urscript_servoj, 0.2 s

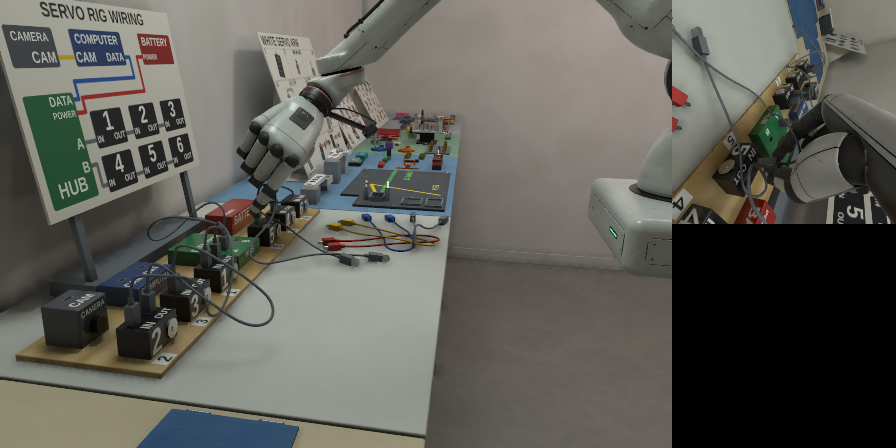R joints 13 42 90 -98 -59 30, 767 0 92, 59 3 -81, -7 100 -2, 0, tips 32 59 175, 31 90 179, 8 53 98, -14 52 85, -30 52 79. Torso joints 584. Base. Camera 393 976 344, 22 -94 -28, -97 -23 1
servoj([0.2348, 0.7287, 1.5655, -1.7150, -1.0301, 0.5193])
rq_move(255)
set_thumb([0.032, 0.059, 0.175])
set_index([0.031, 0.090, 0.179])
set_middle([0.008, 0.053, 0.098])
set_ring([-0.014, 0.052, 0.085])
set_little([-0.030, 0.052, 0.079])
set_torso([0.584])
set_base([0.000, 0.000, 0.0000])

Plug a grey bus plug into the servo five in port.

servoj([0.2336, 0.7289, 1.5599, -1.7242, -1.0316, 0.5225])
set_thumb([0.033, 0.072, 0.171])
set_index([0.030, 0.075, 0.174])
set_ring([-0.014, 0.051, 0.086])
set_little([-0.029, 0.052, 0.079])
set_base([0.000, 0.000, -0.0001])
